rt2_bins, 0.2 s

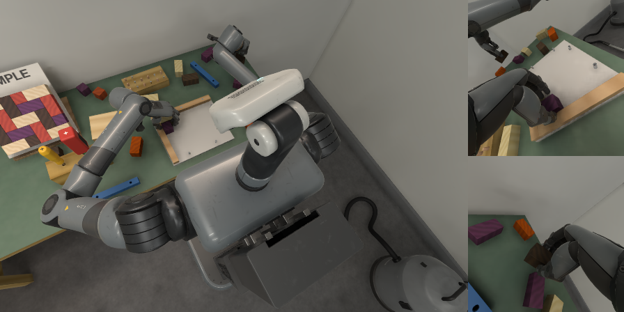R 635 -340 107, 2 -4 -100, 55 -83 5, 32, tips 17 24 123, 26 72 124, 6 72 124, -13 42 58. L 479 62 57, 0 2 -100, 0 100 2, 41, tips 16 -18 124, 26 -76 125, 6 -75 125, -13 -41 62. Base. Camera -43 147 905, 30 -28 -91, -49 -87 10

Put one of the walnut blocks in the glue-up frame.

0 119 145 129 129 128 158 210 128 128 128 128 128 128 128 128 128 128 128 128 132 130 143 122 123 137 136 128 130 128 128 127 128 128 126 128 128 128 130 128 128 128
